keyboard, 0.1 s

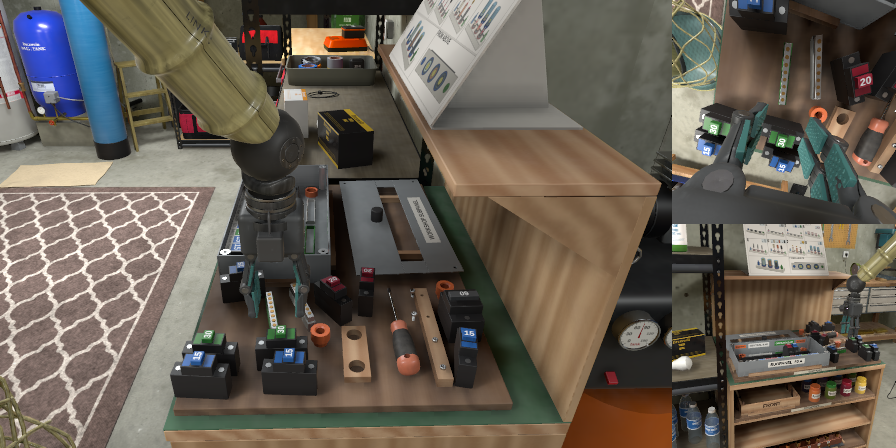R -80 440 548, 0 100 1, 100 0 3, 52. Camera 558, 0 50 86, 100 -1 0

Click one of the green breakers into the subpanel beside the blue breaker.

> f2 s3
